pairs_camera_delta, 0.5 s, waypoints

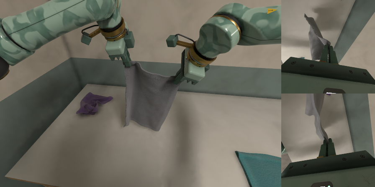R 131 -50 435, -21 40 89, 19 -88 44, 3. L -47 -118 443, 20 43 88, 8 -90 43, 4. Base. Head 8 38. Camera 1421, 0 -79 -62

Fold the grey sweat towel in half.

R: position x=+37 y=-44 z=+12 rotation rx=+1.8 ry=+12.7 rz=-9.2 grip=-3 | L: position x=+16 y=+0 z=+27 rotation rx=+3.7 ry=-5.9 rz=+4.2 grip=-4 | base forward=+0 left=+0 turn_left=+0.0
